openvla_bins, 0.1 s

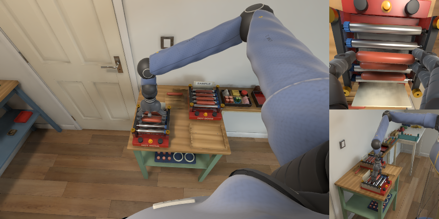R -78 59 912, -2 62 78, -100 -6 3, 117, tips 0 -70 177, 15 69 179, -15 69 179. Base. Head -19 51. Camera 868, 0 -63 -78

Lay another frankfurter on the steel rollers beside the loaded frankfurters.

128 130 130 129 126 130 171 128 128 128 128 128 128 128 128 128 128 128 128 128 128
